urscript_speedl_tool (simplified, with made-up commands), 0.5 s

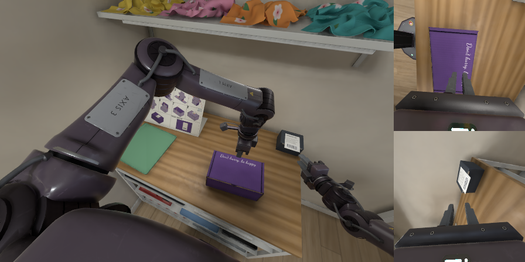R 477 586 352, 4 34 94, 15 93 -34, 27. L 183 534 356, 0 100 -1, 32 0 95, 13. Base. Camera 731, 0 74 67, 100 0 0

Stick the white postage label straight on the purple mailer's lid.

right: speedl(in_tool([0.046, 0.003, 0.056, 0.31, 0.23, 0.45]), a=5)
right: rq_move(186)
left: speedl(in_tool([0.001, 0.006, -0.005, 0.00, 0.00, 0.00]), a=5)
left: rq_move(225)
set_base([0.000, 0.000, 0.000])
